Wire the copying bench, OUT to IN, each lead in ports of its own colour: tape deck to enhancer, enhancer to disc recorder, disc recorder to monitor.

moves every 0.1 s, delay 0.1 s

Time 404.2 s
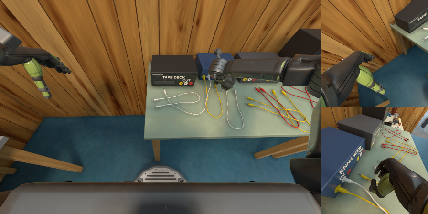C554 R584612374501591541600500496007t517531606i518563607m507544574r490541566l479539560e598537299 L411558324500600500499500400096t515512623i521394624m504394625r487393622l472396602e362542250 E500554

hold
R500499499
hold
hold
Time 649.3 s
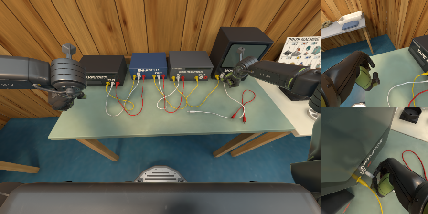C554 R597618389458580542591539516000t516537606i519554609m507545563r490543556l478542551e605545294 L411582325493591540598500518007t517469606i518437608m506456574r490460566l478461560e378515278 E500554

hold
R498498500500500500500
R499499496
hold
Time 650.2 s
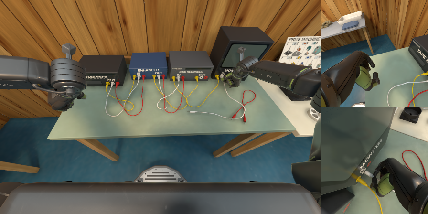C554 R597618388458580542591539516000t518538606i519554610m507545563r490543556l478542551e606545292 L411582325493591540598500518007t517469606i518437608m506456574r490460566l478461560e378515277 E500554

Rt500502499i500498496m500499505r500500503l501498502
Rt499495500i498506497m500498508r500499504l501498507
Rt499492502i496509498m500500506r500498508l500498505
Rt499491502i498510499m500500506
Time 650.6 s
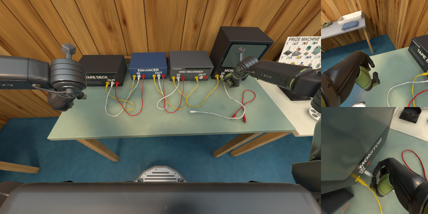C554 R597618388458581541591539516000t518536606i519556607m507543569r490542560l479540555e606545292 L411582325493591540598499518007t517469606i518437608m506456574r490460566l478461560e378515277 E500554

Rt500495500i499506500m500500505l500500502
Rt500499499i500502500r500500502
Rr500500502
Ri500499500l500500501
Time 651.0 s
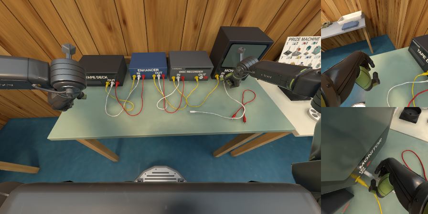C554 R597618388458581542591539516008t518530606i518564608m507543574r490541566l478539558e606545292 L411582325493591540598499518007t517469606i518437608m506456574r490460566l478461560e378515277 E500554

Rl500500501
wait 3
R499499499
R498499499 B500498500
R497499499 B500497500
R497499498 B501496500
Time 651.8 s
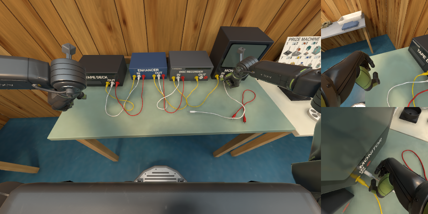C554 R597618388458581542591539516008t518530606i518564607m507543574r490541566l478539559e607545292 L412582325493591540598499518007t517469606i518437608m506456574r490460566l478461560e379515277 E500554

R496498498 B501496500
R495498499 B501495500
R494499499 B501494500
R493499498 B501494500
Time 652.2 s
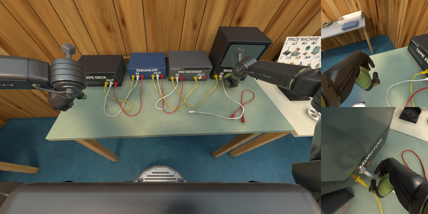C554 R595618388458581542591539516008t518530606i518564607m507543574r490541566l478539559e606544293 L411582325493591540598499518007t517469606i518437608m506456574r490460566l478461560e379515277 E500554

R492499497 B501493500
R491499497 B501492500
R491499498 B501491500
R491499498 B501491500
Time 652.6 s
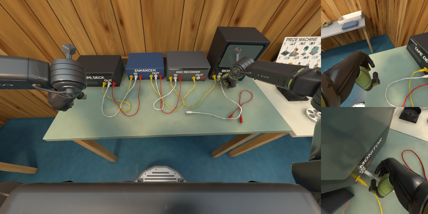C554 R591618387458581542591539516008t518530606i518564607m507543574r490541566l478539559e606544293 L411582325493591540598499518007t517469606i518437608m506456574r490460566l478461560e379515277 E500554

R490498498 B502490500
R489499498 B502489500
R488499498 B502488500
R488499497 B502488500
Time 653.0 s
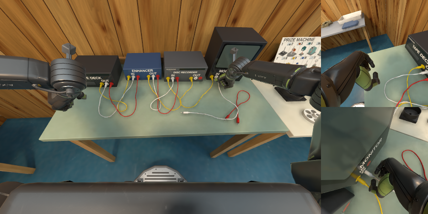C554 R587618387458581542591539516008t518530606i518564607m507543574r490541566l478539559e605544294 L411582325493591540598499518007t517469606i518437608m506456574r490460566l478461560e379515277 E500554

R488498497 B502488500
R487499497 B502487500
R486499497e495496504 B502486500
R486499497 B502486500
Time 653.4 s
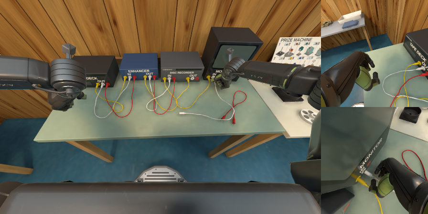C554 R581618386458581542591539516008t518530606i518564607m507543574r490541566l478539559e604542295 L411582325493591540598499518007t517469606i518437608m506456574r490460566l478461560e379515277 E500554

R486498497 B502485500
R485499497 B502485500
R484499497 B502485500
R484499496 B502485500
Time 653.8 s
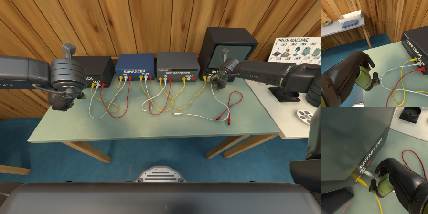C554 R575618385458580542591539516008t518530606i518564607m507543574r490541566l478539559e602542297 L411582325493591540598500518007t517469606i518437608m506456574r490460566l478461560e379515277 E500554

R484499497 B502484500
R484499497 B503483500
R484499496 B503483500
R484499497 B502484500
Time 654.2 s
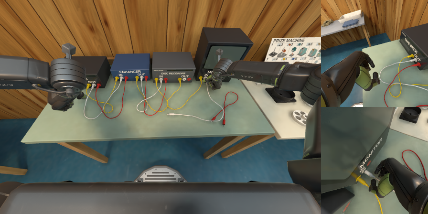C554 R567618384458581542591539516008t518530606i518564607m507543574r490541566l478539559e600542299 L411582325493591540598499518007t517469606i518437608m506456574r490460566l478461560e380515277 E500554

R483498497 B502484500
R482498496 B503483500
R483499497 B503483500
R484500497 B502483500
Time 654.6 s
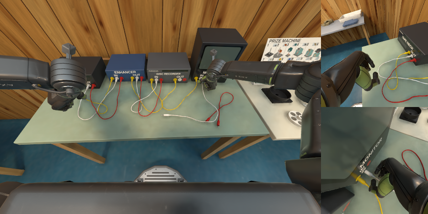C554 R560618383458581542591539516008t518530606i518564607m507543574r490541566l478539559e597541301 L412582325493591540598499518007t517469606i518437608m506456574r490460566l478461560e380515277 E500554

R484499497 B502483500
R483498496 B503483500
R483499496 B503483500
R484500497e490498506 B502484500
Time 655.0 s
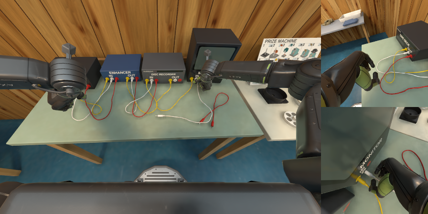C554 R552618382458580542591539516008t518530606i518564607m507543574r490541566l478539559e594541304 L411582325493591540598499518007t517469606i518437608m506456574r490460566l478461560e379515277 E500554

R485499497e490498506 B502484500
R484498496e490500506 B503484500
R484499496e491501505 B503484500
R485500497e491501505 B502485500
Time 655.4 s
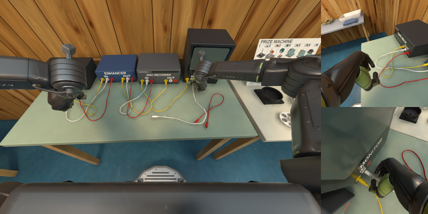C554 R545618381458581542591539516008t518530606i518564607m507543574r490541566l478539559e590541306 L411582325493591540598499518007t517469606i518437608m506456574r490460566l478461560e380515277 E500554

R485499497e490499505 B502485500
R485498497 B502485500
R486499497 B502485500
R487498497 B502486500
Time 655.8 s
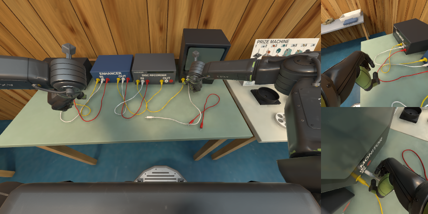C554 R539618380458581542591539516008t518530606i518564607m507543574r490541566l478539559e586540308 L412582325493591540598499518007t517469606i518437608m506456574r490460566l478461560e380515277 E500554

R488499497 B502487500
R488499497 B502488500
R488499497 B502488500
R488499497 B502488500
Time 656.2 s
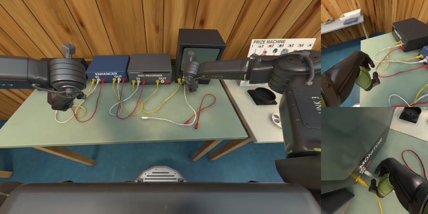C554 R533618380458580542591539516008t518530606i518564607m507543574r490541566l478539559e582541309 L411582325493591540598499518007t517469606i518437608m506456574r490460566l478461560e379515277 E500554

R490499497 B502489500
R491499498 B501490500
R491499498 B501490500
R491499497 B501491500
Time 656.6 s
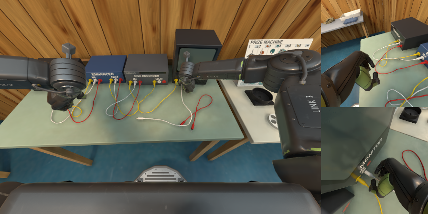C554 R528618379458581542591539516008t518530606i518564607m507543574r490541566l478539559e579541310 L411582325493591540598499518007t517469606i518437608m506456574r490460566l478461560e379515277 E500554

R492499498 B501492500
R493499498 B501493500
R494499498 B502493500
R494499498 B501494500
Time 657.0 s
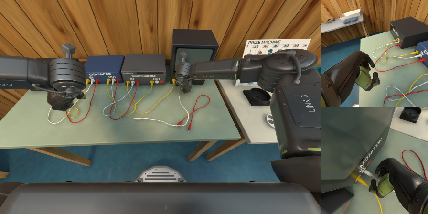C554 R525618378458581542591539516008t518530606i518564607m507543574r490541566l478539559e576541311 L411582325493591540598499518007t517469606i518437608m506456574r490460566l478461560e379515277 E500554

R495499499 B501495500
R497498498 B501496500
R497498499 B500496500
R498499499 B500497500
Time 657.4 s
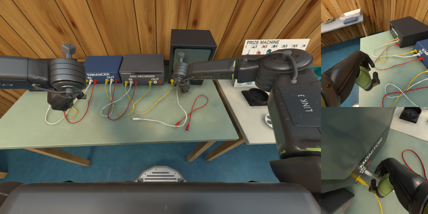C554 R522618378458581542591539516008t518530606i518564607m507543574r490541566l478539559e575541312 L411582325493591540598499518007t517469606i518437608m506456574r490460566l478461560e379515277 E500554

R499499498 B500498500
hold
hold
hold
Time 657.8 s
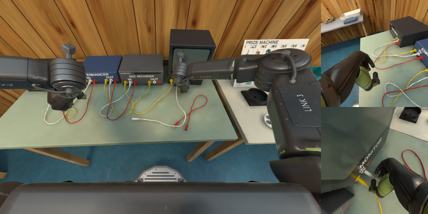C554 R522618378458581542591539516008t518530606i518564607m507543574r490541566l478539559e574541312 L411582325493591540598499518007t517469606i518437608m506456574r490460566l478461560e379515277 E500554

Rt500505500i501495500
R502499500
hold
Ri500495500
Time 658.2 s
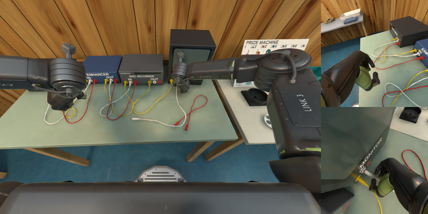C554 R522618378458581542591539516002t518534606i519559608m507543574r490541566l478539559e575541312 L412582325493591540598499518007t517469606i518437608m506456574r490460566l478461560e379515277 E500554

Rt500501500
Ri500495500
Rt500496500i501495500
Rt500496500i501495500
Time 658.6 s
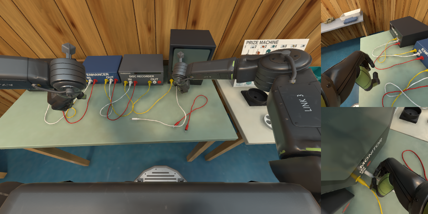C554 R522618378458581542591539516000t518536606i519555608m507543574r490541566l478539559e575541312 L412582325493591540598499518007t517469606i518437608m506456574r490460566l478461560e379515277 E500554

Ri501495499
Ri501495499
Rt500503500i500498499r500500499l501500500
Rt500506498i500496497m500500497r500500497l501500498
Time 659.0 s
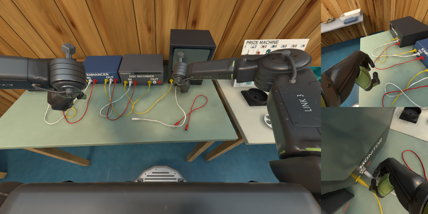C554 R522618378458581542591539516000t518531606i520550608m507543574r490541566l478539559e575541312 L411582325493591540598499518007t517469606i518437608m506456574r490460566l478461560e379515277 E500554

Rt500507498
Ri501495497m500500497r500500497l501500497
Rt500505498m500500497r500500497
Rm500500497l501500498
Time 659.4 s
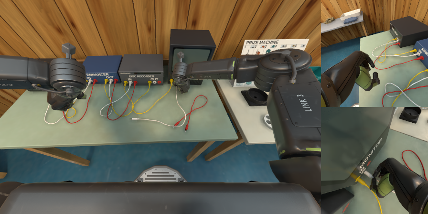C554 R522618378458581542591539516000t518535606i519551608m507543571r490540563l479539557e575541312 L412582325493591540598499518007t517469606i518437608m506456574r490460566l478461560e379515277 E500554

Ri501494496m500500497r500500497l500500498
R501499500m500500497l500500498
hold
Rt501506498m500500497r500501497l500501498
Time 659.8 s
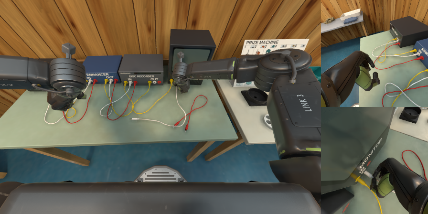C554 R522618378458581542591539516000t517535606i519551608m507543567r490540560l479540554e575541312 L411582325493591540598499518007t517469606i518437608m506456574r490460566l478461560e379515277 E500554

Rt501506497i502493495m500500497l500501498
Rt501507497i502492495
Rt501509496i502491494m500501498r500501498l500501499 L501492499t500495500i501506500
R501498500l500501499 L501481499
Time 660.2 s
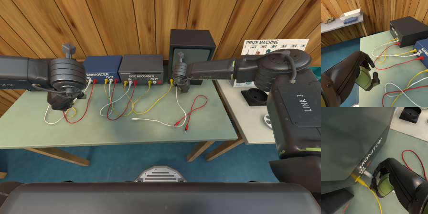C554 R522618378458581542591539516000t518535606i519551608m507544564r490541558l479541552e575541312 L412582325493591540598499518007t517469606i518438608m506456574r490460566l478461560e379514277 E500554

Ri502490494 L501470499i501506500
Rm500501499r499501499 L501461499t500498500i500506500
Ri502490493 L501457499i500506499
L501456500t500503500i500501499e503484488
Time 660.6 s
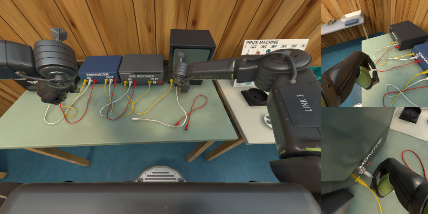C554 R522618378458581542591539516000t518536606i519551609m507545563r490542556l478542551e575541312 L412568325494591540598499518000t517464607i519445609m506456574r490460566l478461560e378510272 E500554

L507460504500502501500t501499499i501503498m500500499r500500499l501500499e508482494
L519467510501507501500t500497500i500502500m500500501r499500500l501500500e513482503
L530478517501512500500e518483511
L539490522501515500500t500496500m500500501e522485518
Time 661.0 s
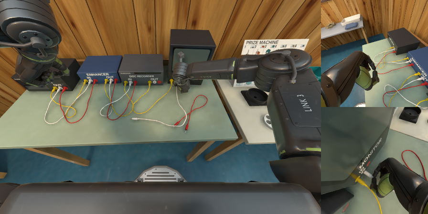C554 R522618378458581542591539516000t518536606i520551609m507545563r490542556l478542551e575541312 L417552328496591541599499511000t518463606i519448608m506456574r490460566l479461559e384502272 E500554

L543497525501516500500t500495500e525488522
L544499525502517500500t500498500
L544500525502518500500t500498498i501503498m500500498r500500499l500500499
L544500525502517499500m500500497r500500497l500500497
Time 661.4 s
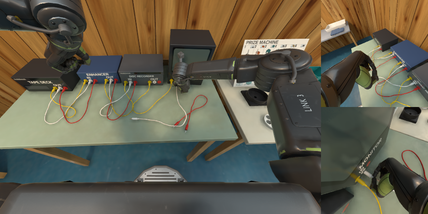C554 R522618378458581542591539516000t518536606i520551609m507545563r490542556l478542551e574541312 L436550339506591542599500486000t517460607i519448609m506457575r490460566l479461560e394498281 E500554

L544499525502517499500m500500497
L544499525501518499500m500500497r500500497
L543499525501517499500m500500497r500499498l500500498e523499517
L543499526502517499500m500500497r500499498e523500517
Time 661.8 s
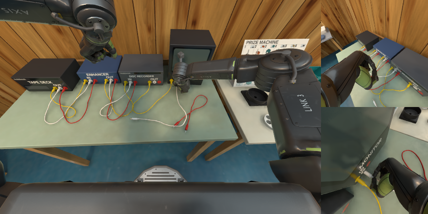C554 R522618378458581542591539516000t518536606i520551609m507545563r490542556l478542551e574541312 L456551351518590540592500460000t517461606i520449608m507456571r490460563l478460557e405497290 E500554

L544499526502518499500e522504518
L543499526502517499500r500499499e522506517
L543500526502517499500r500499499l501499499e522508517
L543499525502517498500e522509517
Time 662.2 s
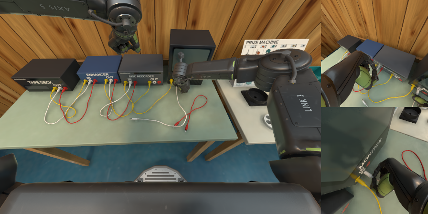C554 R522618378458581542591539516000t518536606i520551609m507545563r490542556l478542551e574541312 L476551362528589535578500438000t517461606i520449608m507456568r490459561l478460555e416499298 E500554

L542499526501517498500
L542499526501517499500
L543499526502517498500
L543499526502517498500
